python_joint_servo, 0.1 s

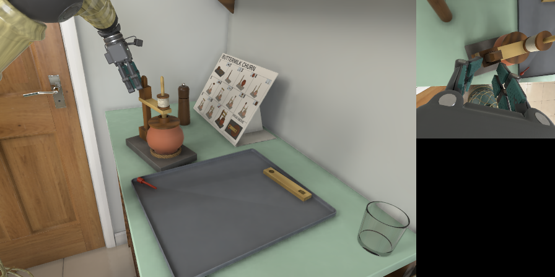R joints 138 33 58 107 108 84 98, 709 -141 248, 24 -25 -94, -60 -80 6, 42. Torso joints 639. Base. Camera 234 -982 521, 63 62 -46, 71 -70 3
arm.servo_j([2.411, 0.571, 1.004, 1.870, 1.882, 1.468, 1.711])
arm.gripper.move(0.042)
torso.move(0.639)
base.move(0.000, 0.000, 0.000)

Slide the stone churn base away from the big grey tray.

arm.servo_j([2.362, 0.625, 0.934, 1.789, 1.953, 1.519, 1.697])
arm.gripper.move(0.036)
torso.move(0.637)
